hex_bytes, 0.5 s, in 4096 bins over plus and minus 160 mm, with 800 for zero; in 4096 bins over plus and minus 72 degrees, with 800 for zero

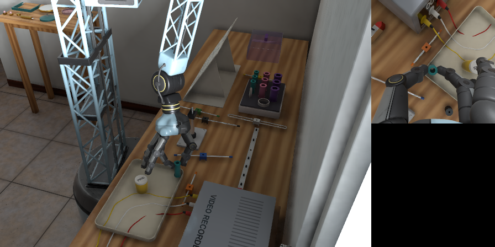R -31 853 899, 9 92 -38, -94 -4 -33, 17, tips 0 -23 175, 30 107 170, 0 18 177, -30 108 170. Camera 937, 0 61 79, 100 0 0

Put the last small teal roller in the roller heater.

7BA6084CB86280D71CFB780080080080079E8358008008008007A482D
